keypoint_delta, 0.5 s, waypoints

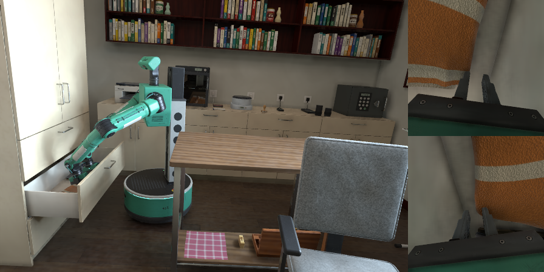R -734 868 1802, 36 93 0, -93 36 2, 24. L -741 865 1625, 35 94 0, 94 -35 -1, 24. Base. Camera 909, 2 26 97, 100 -6 0

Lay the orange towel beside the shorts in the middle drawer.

R493435500498506499465508500 L494436499497505501465507501 B500500500
